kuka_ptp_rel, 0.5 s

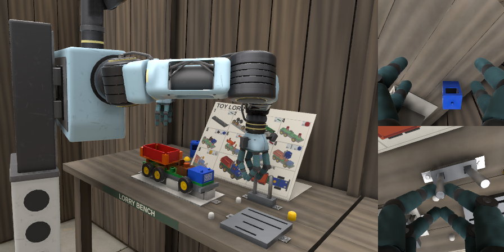R joints 100 52 -111 104 -88 76 -43, 472 -227 85, 0 0 -100, 6 -100 0, 7, tips 19 -12 130, 19 11 131, -19 5 130, -19 -7 130. L joints 82 74 -77 112 -90 96 92, 433 331 160, 0 0 -100, 58 81 0, 87, tips 18 52 131, 19 -52 131, -19 -51 131, -19 52 132. Torso joints 650. Base. Camera -141 -899 389, 49 85 -18, 87 -49 4

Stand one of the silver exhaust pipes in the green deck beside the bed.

R: PTP_REL {A1 4.61, A2 0.79, A3 2.17, A4 1.93, A5 3.64, A6 5.00, A7 0.63}
R: GRIP(0.0)
L: GRIP(87.3)
